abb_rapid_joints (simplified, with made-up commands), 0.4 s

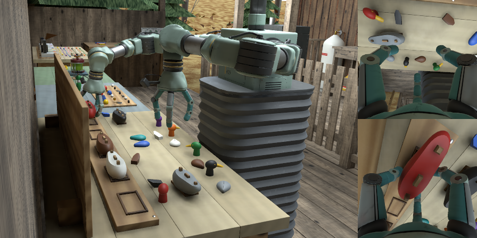R joints 89 47 -100 77 -122 88 9, 600 -366 67, 14 -7 -99, -99 4 -14, 65, tips 0 -42 147, 34 19 146, -34 20 146. L joints 98 46 -89 117 -120 114 -23, 438 207 186, 0 0 -100, 56 -83 0, 88, tips 0 52 147, 45 -26 147, -45 -26 147. Torso joints 403. Base. Camera 829 1241 507, -36 -89 -28, -93 36 4
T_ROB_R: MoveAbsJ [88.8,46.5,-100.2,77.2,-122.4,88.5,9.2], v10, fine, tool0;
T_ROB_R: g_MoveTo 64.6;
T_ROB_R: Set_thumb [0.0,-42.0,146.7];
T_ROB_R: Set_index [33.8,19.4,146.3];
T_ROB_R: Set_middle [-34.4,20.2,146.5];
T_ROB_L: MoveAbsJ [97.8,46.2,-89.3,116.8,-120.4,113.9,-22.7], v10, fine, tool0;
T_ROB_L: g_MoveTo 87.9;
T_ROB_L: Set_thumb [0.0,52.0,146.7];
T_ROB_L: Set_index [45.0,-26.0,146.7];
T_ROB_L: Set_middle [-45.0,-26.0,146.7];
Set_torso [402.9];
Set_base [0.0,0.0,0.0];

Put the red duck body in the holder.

T_ROB_R: MoveAbsJ [88.5,46.6,-100.1,76.9,-122.2,87.8,7.9], v10, fine, tool0;
T_ROB_R: g_MoveTo 49.5;
T_ROB_R: Set_thumb [0.0,-35.6,145.7];
T_ROB_R: Set_index [31.8,15.6,145.8];
T_ROB_R: Set_middle [-30.7,14.2,145.4];
T_ROB_L: g_MoveTo 88.3;
T_ROB_L: Set_thumb [0.0,51.8,146.7];
T_ROB_L: Set_index [45.3,-26.3,146.8];
T_ROB_L: Set_middle [-45.3,-26.2,146.8];
Set_base [0.0,0.1,0.0];
